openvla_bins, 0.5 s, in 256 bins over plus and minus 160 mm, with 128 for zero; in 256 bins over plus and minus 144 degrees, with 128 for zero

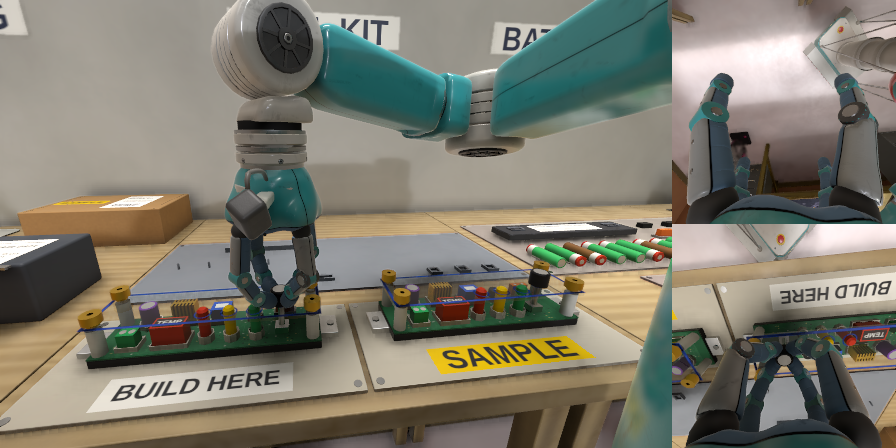R -56 69 283, -1 95 31, -73 -21 64, 11, tips 0 -12 120, 12 0 121, 0 13 121, -12 0 121. L -446 -23 -232, 0 96 29, 70 -21 68, 126, tips 0 73 123, 73 0 123, 0 -73 123, -73 0 123. Base. Head -46 17. Camera 1057, 0 -96 -29

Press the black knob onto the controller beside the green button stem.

128 123 127 128 128 128 33 128 104 146 161 128 157 128 161 156 95 128 157 128 128 128 128 128 128 255 128 128 128 128 128 128 128 128 128 128 128 128 128 128 128 128 128
